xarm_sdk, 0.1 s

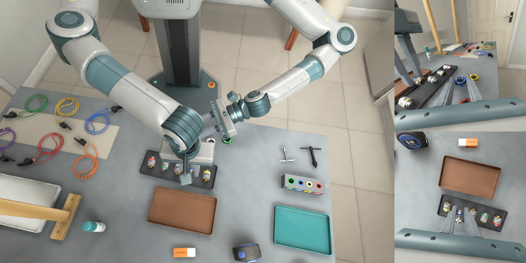R 709 146 61, 6 3 -100, -4 -100 -3, 23. L 575 112 40, 32 -89 -32, -94 -34 1, 34. Camera 886 186 703, -44 -4 -90, -7 100 -1
right.set_servo_cartesian([709.1, 146.3, 60.7, -178.1, -3.5, -2.4])
right.set_gripper_position(154)
left.set_servo_cartesian([574.8, 112.2, 40.3, 178.9, -71.3, -69.0])
left.set_gripper_position(228)

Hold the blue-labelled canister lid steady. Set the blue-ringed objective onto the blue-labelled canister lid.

right.set_servo_cartesian([694.1, 141.6, 83.8, -173.3, -10.4, 2.6])
right.set_gripper_position(133)
left.set_servo_cartesian([574.4, 111.8, 62.0, 178.9, -71.3, -69.1])
left.set_gripper_position(199)
